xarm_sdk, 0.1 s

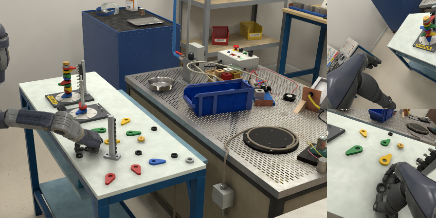R 231 -483 -1, 37 17 -91, 41 -91 0, 18, tips 17 24 107, 17 70 108, 6 44 74, -10 40 66, -22 39 60. L 492 -50 342, 0 0 -100, -100 0 0, 96, tips 15 12 123, 21 -106 124, 4 -106 125, -13 -107 122, -28 -104 102. Base. Camera -1335 -691 886, 91 -5 -41, -5 -100 2
right.set_servo_cartesian([231.4, -483.3, -0.6, 180.0, -23.9, 24.3])
right.set_gripper_position(158)
right.move_thumb(16.7, 24.2, 106.8)
right.move_index(16.8, 70.4, 107.7)
right.move_middle(6.2, 43.7, 74.1)
right.move_ring(-10.1, 40.3, 66.0)
right.move_little(-21.8, 39.0, 60.0)
left.set_servo_cartesian([491.6, -50.2, 341.5, 179.8, 0.1, -89.9])
left.set_gripper_position(850)
left.move_thumb(15.0, 12.0, 123.1)
left.move_index(21.1, -105.6, 124.2)
left.move_middle(3.9, -106.2, 125.3)
left.move_ring(-12.6, -106.9, 121.5)
left.move_little(-28.2, -104.4, 102.2)
base.move(0.0, 0.0, 0.0)

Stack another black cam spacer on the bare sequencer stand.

right.set_servo_cartesian([232.1, -482.8, -3.2, 179.9, -23.9, 24.3])
right.set_gripper_position(99)
right.move_thumb(17.7, 29.2, 106.7)
right.move_index(17.8, 65.4, 107.7)
right.move_middle(6.1, 43.5, 73.3)
right.move_little(-20.7, 38.8, 59.9)
left.set_servo_cartesian([491.5, -50.0, 341.6, 179.9, 0.0, -89.9])
base.move(0.1, 0.2, 0.0)
